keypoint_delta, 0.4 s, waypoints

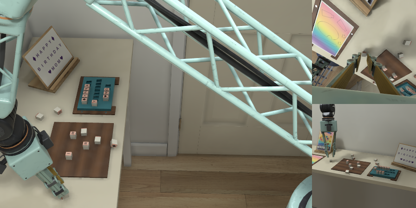R -261 976 671, 23 96 13, -50 0 87, 26. Base. Camera 1035, 1 70 71, 100 -1 0

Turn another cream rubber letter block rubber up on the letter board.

R502531500498501501497501500 B500500500
